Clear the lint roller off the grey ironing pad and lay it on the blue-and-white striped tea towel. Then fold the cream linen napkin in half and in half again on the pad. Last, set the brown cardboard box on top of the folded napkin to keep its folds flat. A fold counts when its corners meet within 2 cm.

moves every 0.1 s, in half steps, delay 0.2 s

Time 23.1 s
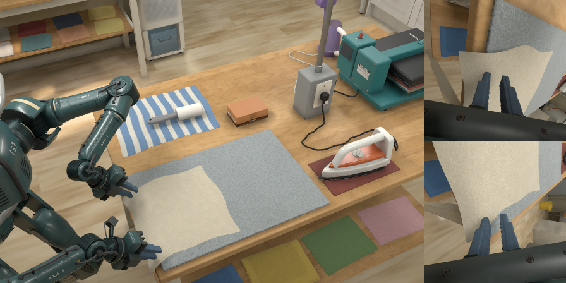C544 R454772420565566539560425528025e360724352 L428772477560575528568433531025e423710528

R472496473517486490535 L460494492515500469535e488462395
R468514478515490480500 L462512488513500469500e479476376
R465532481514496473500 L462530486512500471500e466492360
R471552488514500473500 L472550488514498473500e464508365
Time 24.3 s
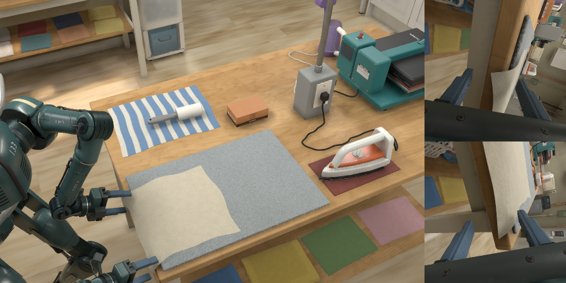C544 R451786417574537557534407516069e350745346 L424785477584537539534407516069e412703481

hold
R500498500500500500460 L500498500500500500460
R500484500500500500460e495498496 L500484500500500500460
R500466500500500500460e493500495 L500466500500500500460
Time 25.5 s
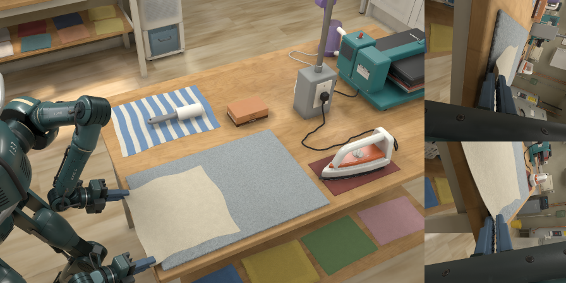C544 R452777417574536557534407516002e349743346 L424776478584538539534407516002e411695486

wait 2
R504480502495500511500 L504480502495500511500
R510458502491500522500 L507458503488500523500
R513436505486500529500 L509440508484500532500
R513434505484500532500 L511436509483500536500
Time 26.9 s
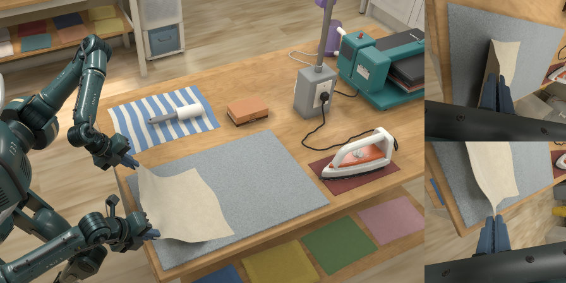C544 R458745420554574540572434524002e364714358 L437745483555581518577442526002e403682546

R500426506498540510500e504434543 L590426519501540503500e494514526
R495430507501542509500e499436543 L589430511500542496500e499508513
R490434509500542506500e495442542 L585436505499542491500e502508505
R485440509500540504500e494448541 L579442499501542487500
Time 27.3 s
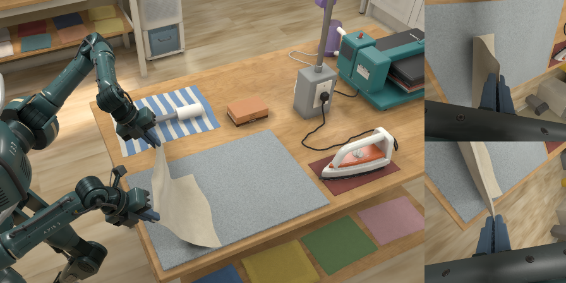C544 R459729421556580524581442505002e367700367 L455728488550586503586450505002e401687557

R481448509500540504500 L574448490500540485500
R477454508500540504500 L568454483497540481500
R477462508501540503500 L563464479495540481500
R476470510502540501500 L561472474494540482500
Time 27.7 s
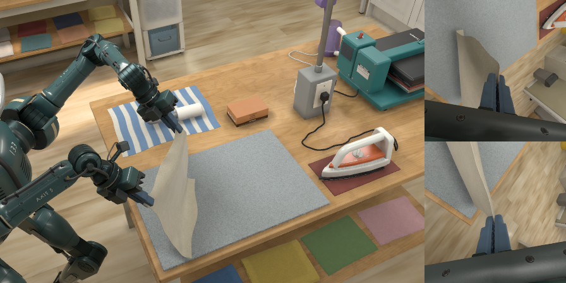C544 R455716423557582507581445480002e365689376 L472716488555582486580443481002e402689557

R475478509502540501500 L558480466493540486500
R474486506500542500500 L555486458493542486500e526516474
R471492507500542500500e490470535 L549492451492542488500e528516469
R468494508500542500500 L543494444492542488500
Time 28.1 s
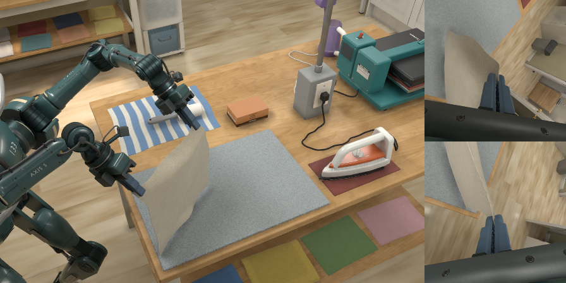C544 R450710425555583491573447457002e364682383 L485709482557575466565434462002e407693554

R467496506500540500500 L536498439493540491500
R469498506500540500500 L529500436493538491500
R470498505502536501500 L520500437492536492500
R472498505500532500500 L513498443492532494500
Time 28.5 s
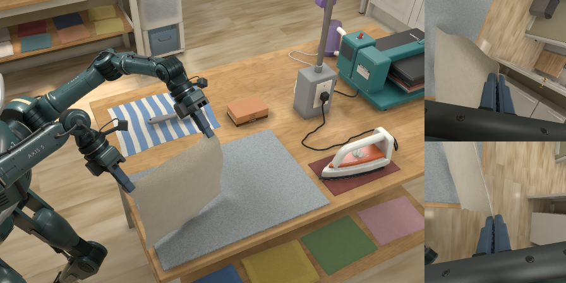C544 R443708426549583473554447435002e362676392 L495708469547568443544426448002e415698543

R475498502500526500500 L508498451493528495500
R480502507502522501500 L504502465495522496500
R478518527509512504500e499496513 L491518505503512499500
R474536552518504510500 L477536544507504503500e488506554
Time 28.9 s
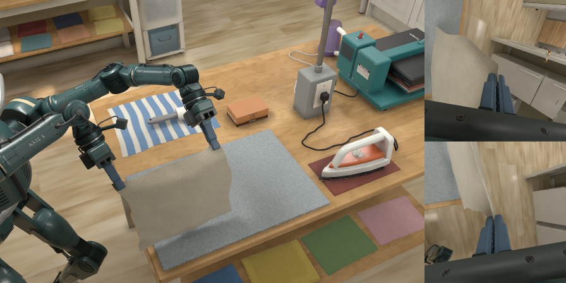C544 R437708427542583463538447425002e362674396 L497707458535562430528422444002e420702532

R468552571523500512500 L466552575511500505500
R465564578528500512500 L463564582512500507500
R465572578529500512500 L460570583512500507500
R465574578531500515500e522524494 L460574583512500507500
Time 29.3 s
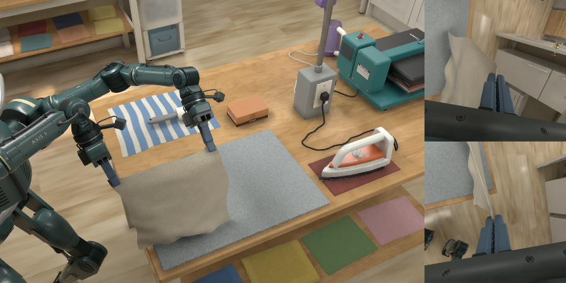C544 R431716439535590473539460417002e364676397 L492716468532567432528425440002e416705547

R464574580531500515500e523526497 L460574583513500505500
R462574579529500512500e525530498 L461574581513502505500
R463574578526500511500e524532504 L462574579512502507500
R465574577522500509500e525530513 L462574579510500507500
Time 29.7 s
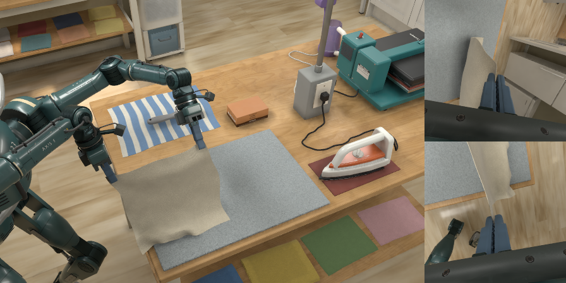C544 R425730453527596490541479411002e368680396 L485729483529573438531431434002e411710560

R465572577520498509500e525530519 L462572579508500506500
R466568575520498509500 L464568580509500504500
R469558569517500507500 L465558572509500504500
R472546562515500506500 L469546563
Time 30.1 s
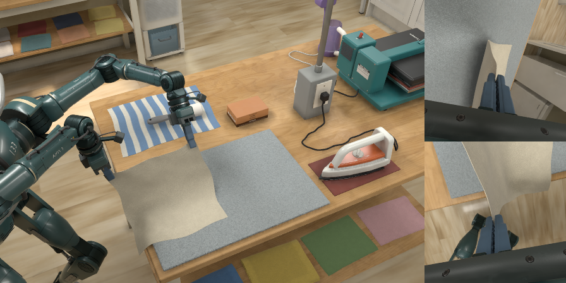C544 R417745470520598507542498409002e373687399 L477745500527578443533437429002e402717573

R476532553513500505500 L475536554505502504500
R481524540509500504500 L481526544
R491514522506500502500 L490512524504500502500
hold
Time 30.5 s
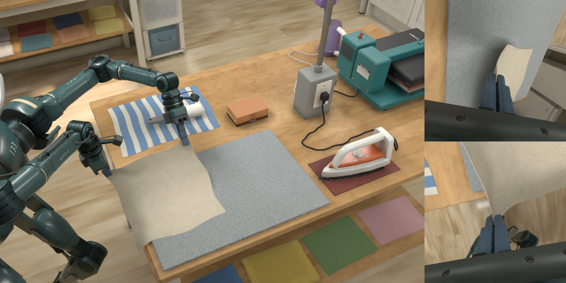C544 R411756483515597517542510410002e377693403 L471755514525581447534441427002e393723581

R500500500
L501500498
R501498498 L501500498
R512488481496500498500 L513488479504500502500
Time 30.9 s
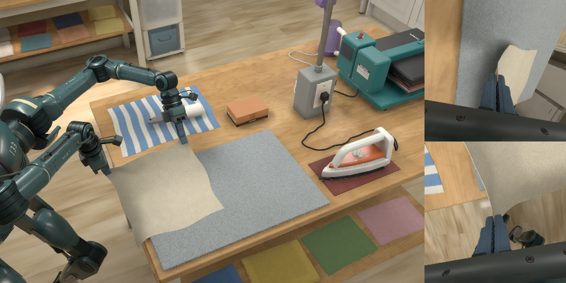C544 R409758486514597520541512410002e378694405 L469757517524582448534443426002e392724582

R528474460493500497500 L529474456507500503500
R543472435487500495500e488482477 L545472434513500505500e568456437
R552478422483500493500e488482477 L552480422517500507500
R554500419480500491500 L557498418518500508500
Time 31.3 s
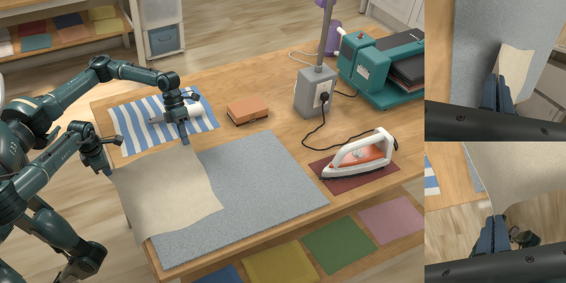C544 R413754480515597516542508409002e376692402 L473754511523584451535446424002e400719575

R551524420476500490500 L553526420518500508500
R543544429476500490500 L544544432517500507500
R533548442481500490500 L532550444514498504500
R525546456484500491500 L525546456510498502500
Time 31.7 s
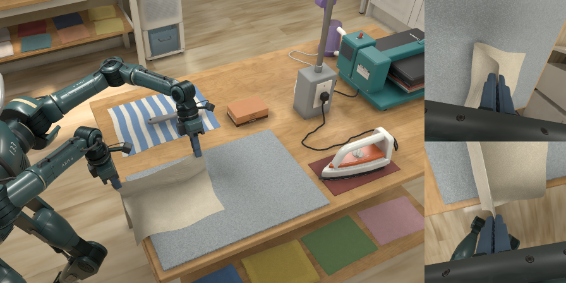C544 R423755466521598503542494409002e376691399 L483754496517590461538457418002e412713559

R519538467487500495500 L518538468507500503500
R510524482493500497500 L510524482
R502510494
Re497494503 L500500500
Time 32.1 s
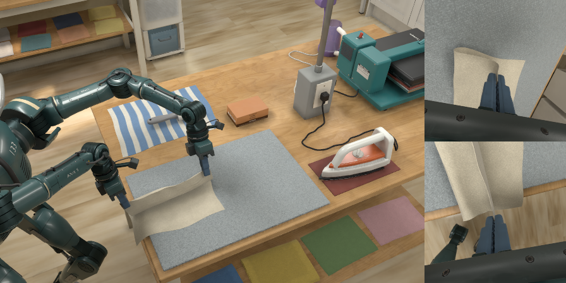C544 R429764455527596491541481411002e377694397 L489764486514594468540465415002e419715546

hold
hold
hold
hold
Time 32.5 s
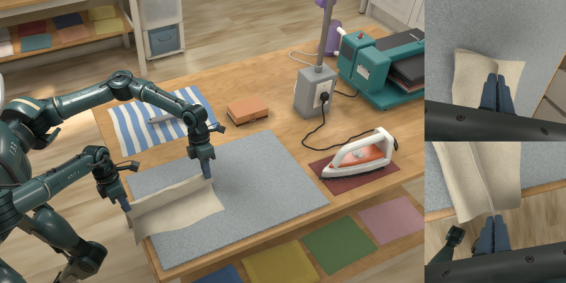C544 R429766455527596491541480411002e377693398 L490765485514594469540465415002e420716545

R500500500
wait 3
R502504494 L510506482
R505510489 L517512464e513496458
R509518484 L523516451503500499500e517502444
R510520482 L525518452e519510441
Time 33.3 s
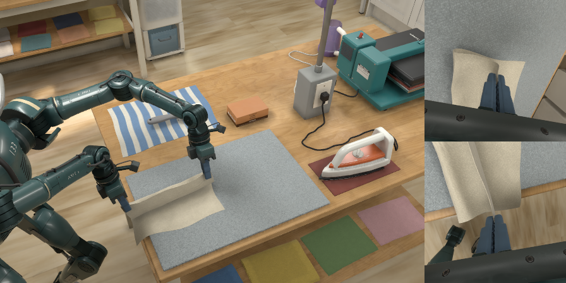C544 R429766454527596491541480411002e377694397 L490765484514594468540465415002e420716543

R510526481498500499500 L520528458e516516448
R509532480 L516532468
R506532485 L511530479
R505526487 L506526485
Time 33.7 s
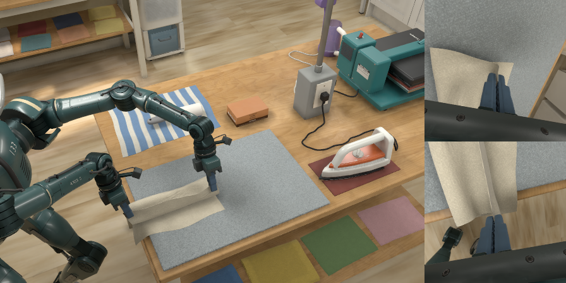C544 R431770451527596490541479411002e377696396 L495770474514594469540466415002e424717532

R503514493 L502516494
hold
R500502500
hold
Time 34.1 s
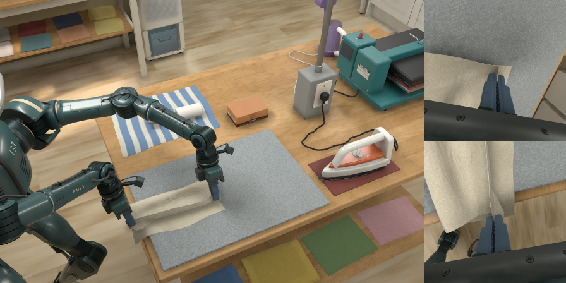C544 R432775448528596490541479411002e378698394 L496775471515594469540466415002e425720528

R500500500500500500528 L502504501500500500528
hold
L499502502
hold
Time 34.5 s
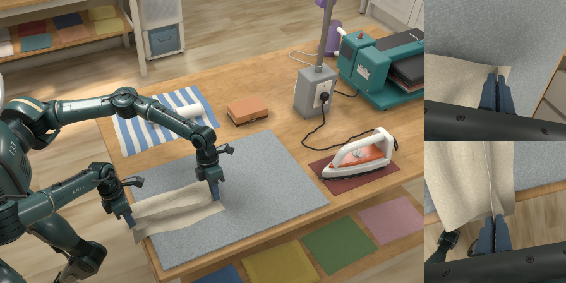C544 R432775448528596490541479411009e378698394 L497775471515594469540465415007e425721528

hold
hold
hold
hold
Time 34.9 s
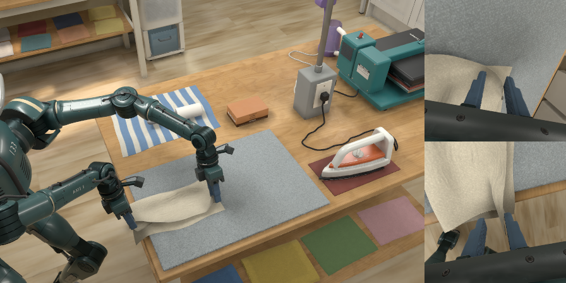C544 R432775448528596490541479411030e378698394 L496775471515594469540466415030e425721528

R501498498 L502496496
R506486485 L508486486494500498500
R514472473 L514472473489500495500
R513456475 L511456474489500495500
R506446485 L507446483491500496500
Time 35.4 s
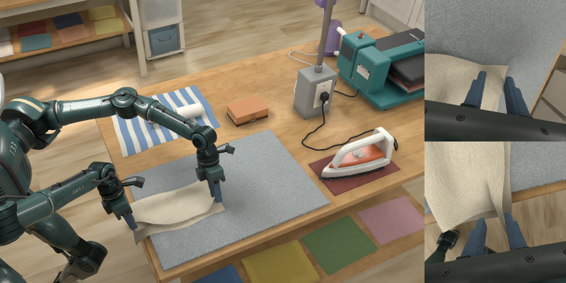C544 R434772445528596490541479411030e377698392 L498772468516592465539462416030e425720526

R503444493e484474496 L503444493493500497500
R501454498e488478502 L501454498
R501474498e493488501 L500472500498500499500
hold
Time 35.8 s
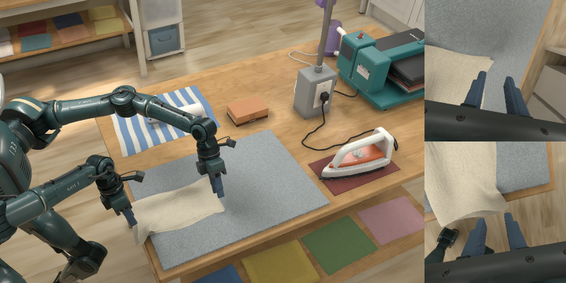C544 R435763443528596490541479411030e375694390 L499762466518590461538457418030e425718526

R500500500 L500502500
hold
R502502501501500503470 L500504500500500500470
R516512504499502508500 L494518500504500502500
R532526507498502514500 L487536501507500503500e500504504
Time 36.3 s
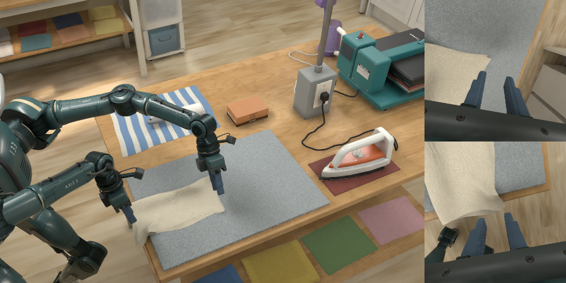C544 R435760443528596490541479411030e374693391 L499760466518590460538456418030e425716526

R544540510498502521500 L482550501509500504500e500504506
R546544509497504523500 L480554502509500504500
R538548507498504521500 L480552500508500506500
R526548505498504514500 L487548501507500505500
